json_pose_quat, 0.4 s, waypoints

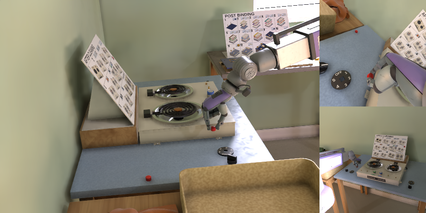R 691 213 72, 0 0 -100, 99 13 0, 0, tips 16 36 121, 16 64 122, 7 33 70, -8 29 64, -17 31 56. Base. Camera 731 1395 662, 11 -91 -39, -99 -9 -8
{"arm": {"position": [0.691, 0.213, 0.072], "rotation": [0.000, 0.659, 0.752, 0.002], "gripper": 0.000, "thumb": [0.016, 0.036, 0.121], "index": [0.016, 0.064, 0.122], "middle": [0.007, 0.033, 0.070], "ring": [-0.008, 0.029, 0.064], "little": [-0.017, 0.031, 0.056]}, "base": [0.000, 0.000, 0.000]}

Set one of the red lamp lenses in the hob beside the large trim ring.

{"arm": {"position": [0.656, 0.131, 0.096], "rotation": [-0.002, 0.656, 0.754, 0.001], "thumb": [0.017, 0.044, 0.118], "index": [0.017, 0.056, 0.121], "ring": [-0.008, 0.029, 0.063], "little": [-0.016, 0.031, 0.057]}, "base": [-0.001, 0.000, 0.000]}
